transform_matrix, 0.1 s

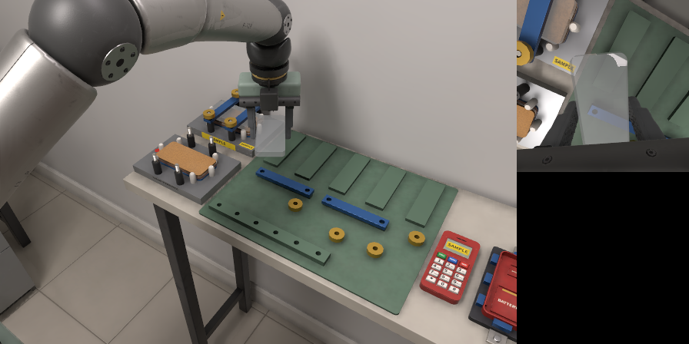R 671 -90 938, 0 0 -100, 53 -85 0, 57. Base. Camera 98 -479 1439, 60 45 -66, 57 -82 -4
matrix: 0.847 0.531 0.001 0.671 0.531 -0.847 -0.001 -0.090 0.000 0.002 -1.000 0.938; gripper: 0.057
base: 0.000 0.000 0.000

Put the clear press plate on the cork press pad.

matrix: 0.675 0.738 0.002 0.642 0.738 -0.675 -0.001 -0.052 0.000 0.002 -1.000 0.946; gripper: 0.047
